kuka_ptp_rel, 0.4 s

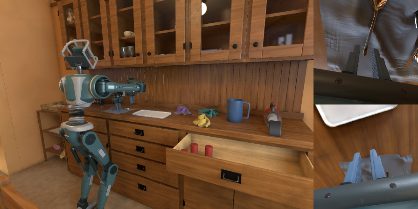R joints 84 30 -80 93 -95 97 149, 486 -117 290, 0 0 -100, -100 -4 0, 18. L joints 92 20 -104 98 90 -77 -16, 429 35 217, 0 0 -100, 100 -8 0, 23. Torso joints 437. Base. Camera -770 -1289 599, 80 56 -20, 57 -82 -3

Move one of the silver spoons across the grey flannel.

R: PTP_REL {A1 0.17, A2 -0.04, A3 0.10, A4 -0.03, A5 0.15, A6 0.19, A7 0.01}
L: PTP_REL {A1 2.63, A2 1.95, A3 0.52, A4 -0.55, A5 2.79, A6 -1.22, A7 -2.59}
L: GRIP(39.9)
SET_torso({t1 -1.9})
